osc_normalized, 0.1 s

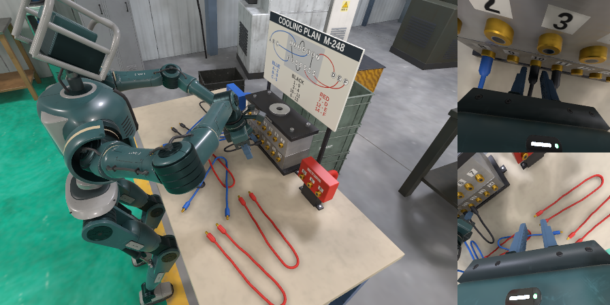R 478 -276 235, 34 -13 -93, -33 -94 1, 28. L 653 -24 60, 58 0 -82, -1 -100 0, 28. Base. Camera 140 -829 808, 32 67 -67, 90 -43 1

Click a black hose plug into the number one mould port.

[0.000, 0.000, 0.000, 0.000, 0.000, 0.000, 0.49, -0.015, -0.001, 0.011, 0.000, 0.000, 0.000, 0.49, 0.000, 0.000, 0.000]
